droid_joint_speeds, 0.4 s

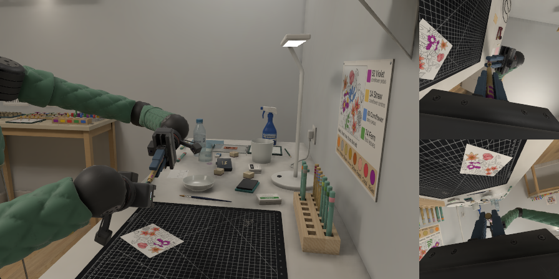R joints 46 48 -50 110 112 -55 127, 713 -83 160, -2 91 -42, -100 -2 0, 13. L joints 63 48 -72 112 121 -37 -143, 711 13 194, 2 -94 -34, 1 -34 94, 12. Torso joints 610. Base. Camera 997 -750 457, -18 96 -22, 98 19 0

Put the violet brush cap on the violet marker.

[0.00, 0.00, 0.00, 0.00, 0.00, 0.00, 0.00, 1.00, 0.00, -0.01, 0.00, 0.00, -0.01, 0.01, 0.01, 1.00, 0.000, 0.000, 0.000, 0.002]
